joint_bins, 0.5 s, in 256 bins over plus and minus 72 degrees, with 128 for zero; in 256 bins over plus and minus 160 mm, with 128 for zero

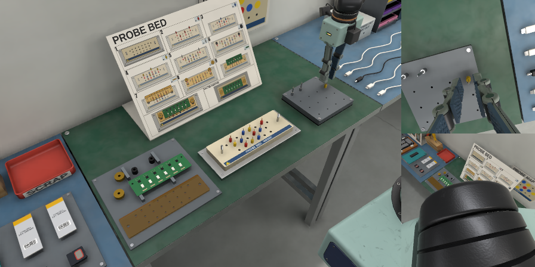R joints 28 55 -8 82 9 44 -43, 514 -317 69, 0 0 -100, 6 -100 0, 20. Torso joints 426. Base. Camera -8 411 690, 61 -32 -72, -51 -86 -5

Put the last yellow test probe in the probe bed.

128 133 129 127 128 125 128 36 128 128 128 128
